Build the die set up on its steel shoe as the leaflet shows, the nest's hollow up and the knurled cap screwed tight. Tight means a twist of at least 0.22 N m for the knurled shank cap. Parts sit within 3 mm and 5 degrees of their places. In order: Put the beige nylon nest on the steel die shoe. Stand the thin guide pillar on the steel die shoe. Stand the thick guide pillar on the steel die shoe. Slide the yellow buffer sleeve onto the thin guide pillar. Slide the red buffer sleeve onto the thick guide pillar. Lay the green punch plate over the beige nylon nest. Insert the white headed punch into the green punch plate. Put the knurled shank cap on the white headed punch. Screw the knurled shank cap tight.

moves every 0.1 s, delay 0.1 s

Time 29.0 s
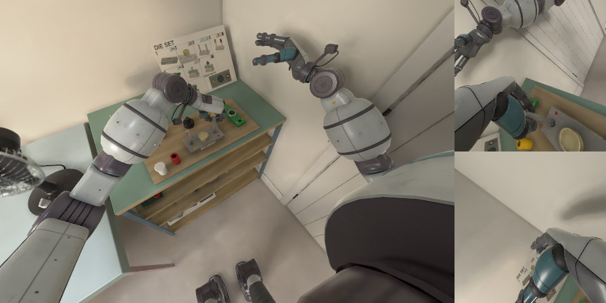C557 R530573404402502519519495598119t521486652i530630654m506630655e628626278 L488634381500594535401506486008t522459652i530426655m506435653e400615274

L500507500
L500508500
L500507500
L500504500
hold
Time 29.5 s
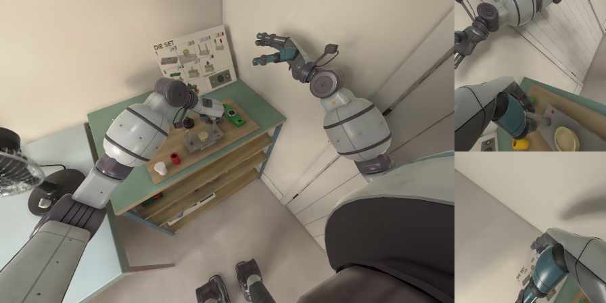C557 R530573404402502519519495598119t521486652i530630654m506630655e628626278 L488638381500594535401505486008t521459652i530426655m506435653e401617273

hold
L500500500t502483495i500516495m500504499
Lt501492498i500507498m500502499
Lt500501500i499500500m500500499
Li499499500m500499500
L500500500m500499500
Lt500501500i500499500m500498500
Li500498500m500497500
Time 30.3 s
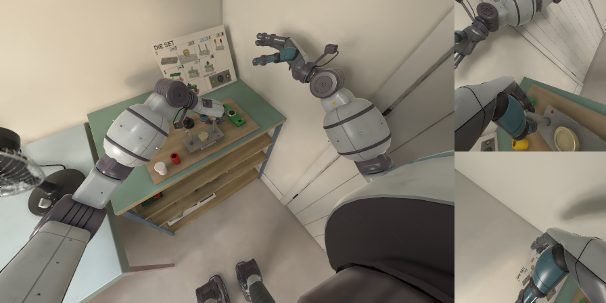C557 R530573404402502519519495598119t521486652i530630654m506630655e628626278 L488638381500594535401505486013t521461653i529423655m505433654e401617273

Lt500506500i500495499m500492500
Lt500509500i500492499m501485500
Lt500507500i500495499
Lt500500501i500501500m500494501
L500495500t500501500i500499500m500496501
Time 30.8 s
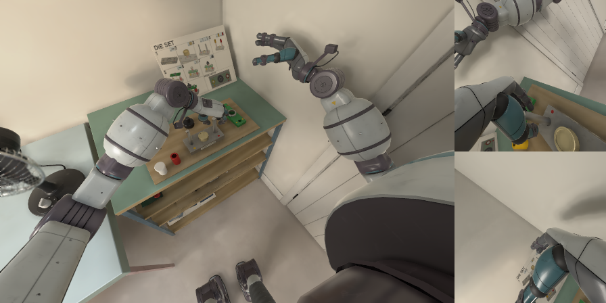C557 R530573404402502519519495598119t521486652i530630654m506630655e628626278 L488638381500594535401505486031t521469653i529417654m506419654e401617273

L500488500t500504500i501495500m500494500
L500480504501500500500t500509500i501491500m500491500
L499475510502500501500t500508500i500492500m500491500
L498481523502499502500t500504500
L497494539503498503500
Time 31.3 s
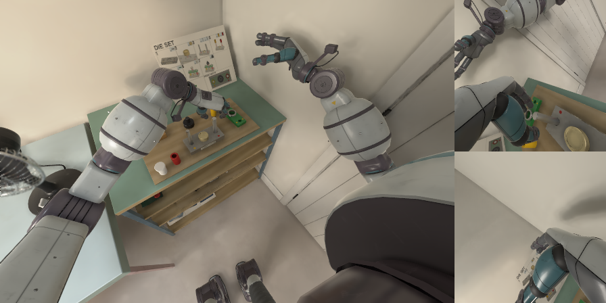C557 R530573404402502519519494598119t521486652i530630654m506630655e628626279 L488628389498593538401504486049t521477653i530408654m506407654e401612279

L496508547504498503500
L495517548504498502500
L495523543504498502500
L496526538504498503500
L497524529504498503500
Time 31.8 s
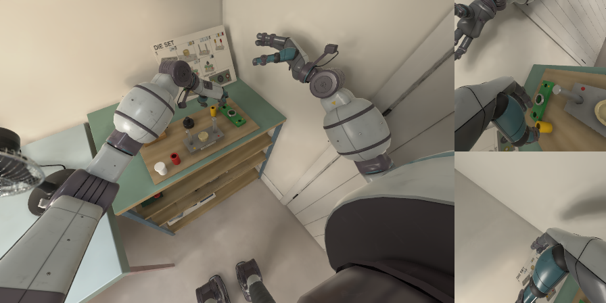C557 R530573404402502519519495598119t521486652i530630654m506630655e628626278 L485638412493590542402500482049t521477653i530408654m506407654e411607289

L498520518
L499512509502499501500
L500506503
hold
hold
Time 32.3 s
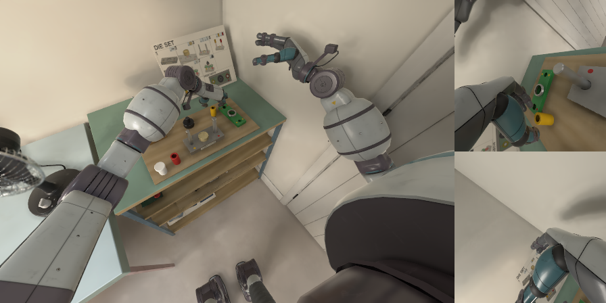C557 R530573404402502519519495598119t521486652i530630654m506630655e628626278 L485642415491589544402500481049t521477653i530408654m506407654e415608290

Lt500498500
L500505500t500495500i500503500m500504500
L500510500t500494500i500504500m500505500
L500515500i500504500m500505500
L500515500t500496500i500504500m500505500
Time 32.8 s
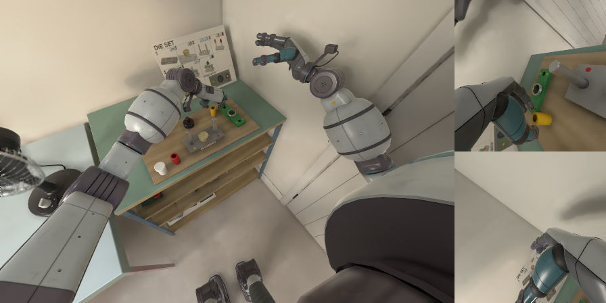C557 R530573404402502519519495598119t521486652i530630654m506630655e628626278 L485647415491589544402500481038t521471653i530412654m506412654e415609289

L500513500t500497500i500504500m500505500
L500509500t500497500i500504500m500505500
L500505500t500496500i500504500m500505500
Lt500496500i500504500m500505500
Lt500496500i500504500m500505500
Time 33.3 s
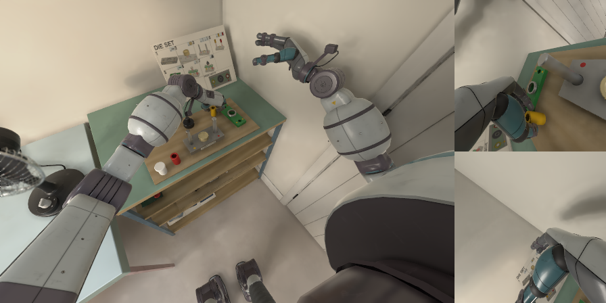C557 R530573404402502519519495598119t521486652i530630654m506630655e628626278 L485650415491589544402500481026t521466653i529418654m506420654e416610289

Lt500496500i500504500m500505500
Lt500501500i500499500m500505500
Lt500495499i500502499m500501499
Lt501489497i500506498m500501498
L500496500
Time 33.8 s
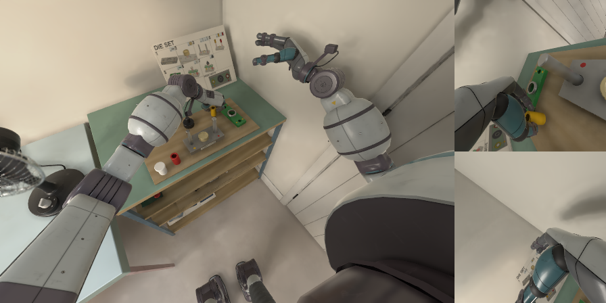C557 R530573404402502519519495598119t521486652i530630654m506630655e628626278 L485650415491589544402500481024t521465653i530419654m506422654e416610289

L499489499m500503499
L497480495
L495473488500499499500i500506499
L491467477500498499500
L485466467499498499500i500507499
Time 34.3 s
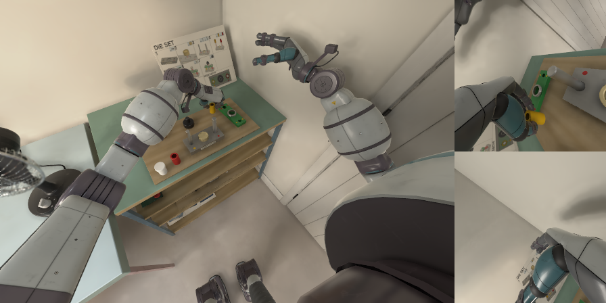C557 R530573404402502519519495598119t521486652i530630654m506630655e628626278 L483639410491589544402500480023t522464653i530419654m506422654e410609286

L483469461t501489498i500508498m500504499
L482472458498498499500t501488497m500505498
L481476456t501487497i500509497
L480477455498498500500
L480480454498498500500
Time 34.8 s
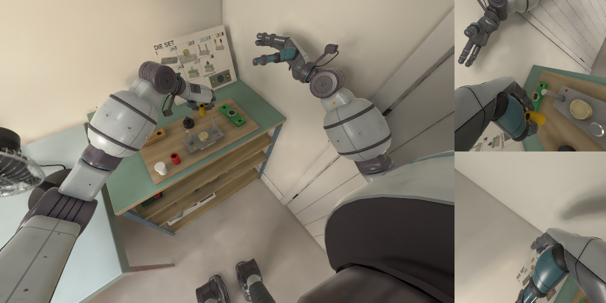C557 R530573404402502519519495598119t521486652i530630654m506630655e628626278 L473624387491590543403501476022t522464653i530420654m506423654e393611273

L480482454498498499500
L480486455498498499500
L482491458498498499500
L487498468
L492504480
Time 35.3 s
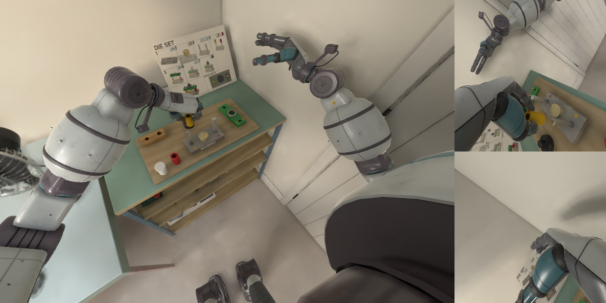C557 R530573404402502519519494598119t521486652i530630654m506630655e628626278 L463618366490590541404502473022t522464653i530420654m506423654e380612257

L496505491
hold
hold
hold
L499503500498499500500
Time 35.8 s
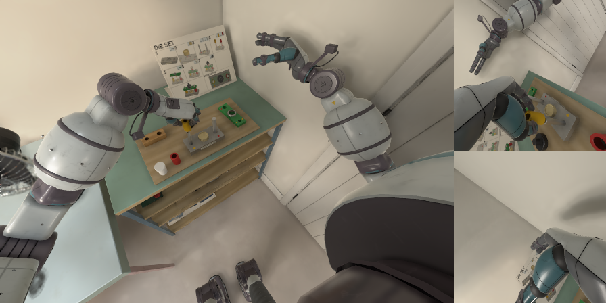C557 R530573404402502519519495598119t521486652i530630654m506630655e628626278 L462619363490591541404502473022t522464653i530420654m506423654e379612255

L498506500497499500500
L498508500498500501500
L499508500
L500507500
L500507500
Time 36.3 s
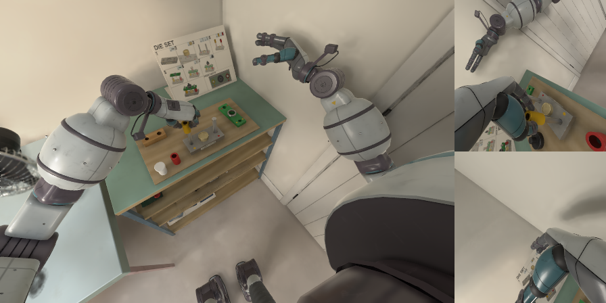C557 R530573404402502519519495598119t521486652i530630654m506630655e628626278 L461623363489592538404500473022t522464653i530420654m506423654e379613254

L500512500
L500517500
L500522500
L500525500
L500527499
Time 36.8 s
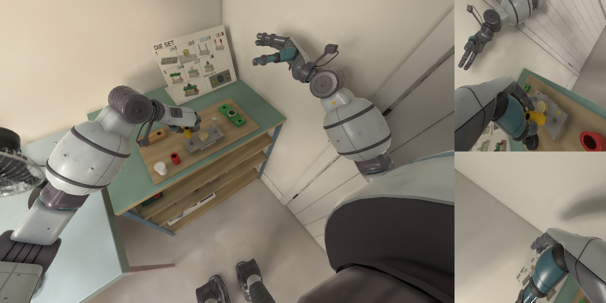C557 R530573404402502519519495598119t521486652i530630654m506630655e628626278 L462634363489592538404500473022t522464653i530420654m506423654e380616251

L500526499
L499522500
L500519500
L500513500
L500509500
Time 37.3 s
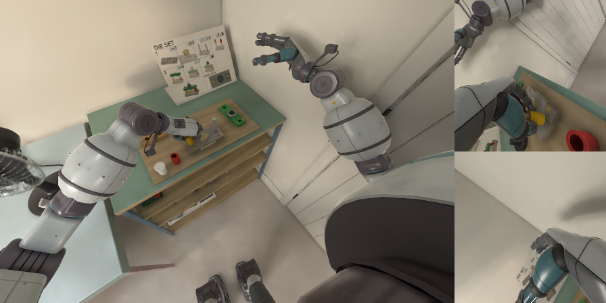C557 R530573404402502519519495598119t521486652i530630654m506630655e628626278 L461644363489592538404500473022t522464653i530420654m506423654e382620247

L500505500
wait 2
L500501500t501493498i499504499m500502499
L500500500t501500500i500499500m500501500
Lt500501500m500499500
hold
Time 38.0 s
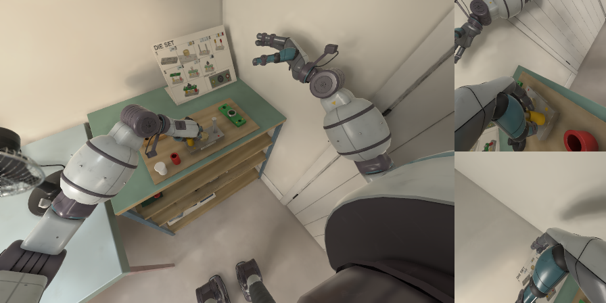C557 R530573404402502519519495598119t521486652i530630654m506630655e628626278 L461644363489592538404500473025t521466653i530419654m505421654e382620247

Lt500501500i500499500m500499500
Lm500498500
Lt500505500i500495500m500494500
Lt500508500i500491500m500489500
hold
Li500496500
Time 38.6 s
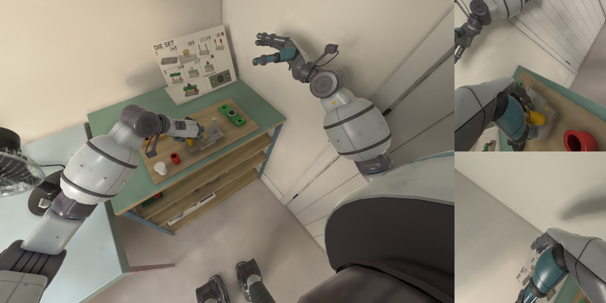C557 R530573404402502519519495598119t521486652i530630654m506630655e628626278 L461644363489592538404500473042t521473653i530411654m505411654e382620247

Lt501500500i500501500m501500500
L500496500t500503500i500498500m500498500
L500490500t500505500i500495500m500495500
L500481500
L500475500
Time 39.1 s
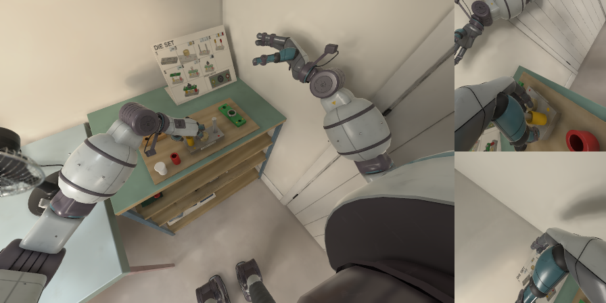C557 R530573404402502519519495598119t521486652i530630654m506630655e628626278 L461639363489592538404500472052t521478653i530405654m506406654e381619248

L500468500
L500465499
L493471489500504500500
L482485475500509500500
L473502465500512500500
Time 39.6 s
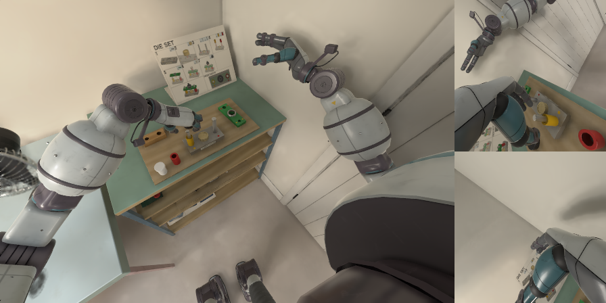C557 R530573404402502519519495598119t521486652i530630654m506630655e628626278 L456626356492591540402500481053t521478653i530405654m506405654e375613248

L471517463500513500500
L475529468500513500500
L481535476500512500500
L488533485499509500500
L494525493499506500500
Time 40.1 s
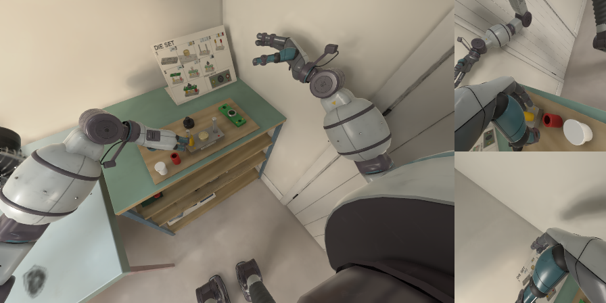C557 R530573404402502519519495598119t521486652i530630654m506630655e628626278 L447640343501591541400500501053t521478653i530405654m506405654e367612230

L499514498500504500500
L500506499
hold
hold
L499505500t500498500
